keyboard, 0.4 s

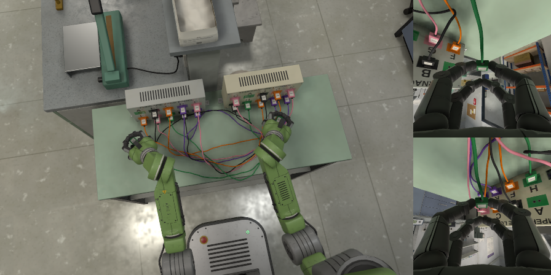R 270 1027 338, 33 69 65, -89 0 45, 18, tips 19 -17 146, 18 17 146, -18 6 145, -18 -5 146. L -262 1027 257, -52 69 51, -70 0 -72, 18, tips 19 17 146, 18 -17 146, -18 -4 146, -18 6 146. Base. Camera 2014, 0 97 25, 100 0 0

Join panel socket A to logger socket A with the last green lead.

R> a58 w31 q15 x16 thumb 0 6 -4 index 0 -9 -7 middle 0 -7 -7 ring 0 8 -8 L> d11 f1 w40 e16 x16 thumb 0 -8 -6 index 0 11 -8 middle 0 10 -10 ring 0 -10 -9
